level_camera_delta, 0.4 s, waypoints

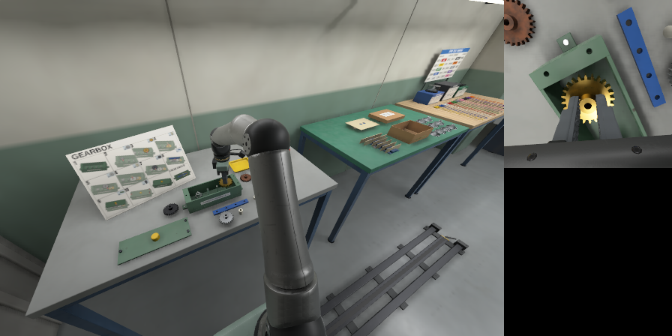R -126 558 619, 0 100 0, 7 0 -100, 18. Base. Camera 651, 0 62 78, 100 0 0

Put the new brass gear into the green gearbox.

R500510500500500500482
